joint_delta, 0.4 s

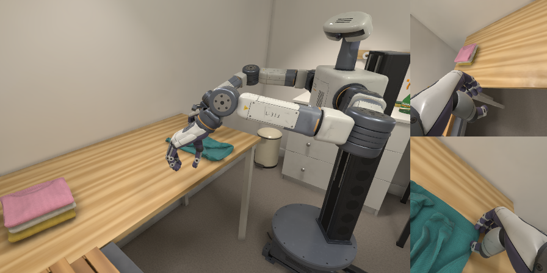R joints 91 23 -108 73 -122 76 -82, 699 -173 798, 0 0 -100, 78 -63 0, 27, tips 15 26 124, 21 68 125, 4 68 126, -13 68 121, -28 70 109. L joints 100 64 -91 77 85 -63 12, 650 455 961, 0 0 -100, -100 3 0, 32, tips 15 -23 124, 21 -70 125, 4 -70 125, -12 -71 122, -28 -73 109. Torso joints 578. Base. Camera 557 1024 1315, 6 -90 -42, -100 -7 1

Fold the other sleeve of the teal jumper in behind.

R495498498495497495501499t500500500i500500500m500500500r500500500l500500500 L500498500498500500499500t500500500i500500500m500500500r500500500l500500500 B500500500
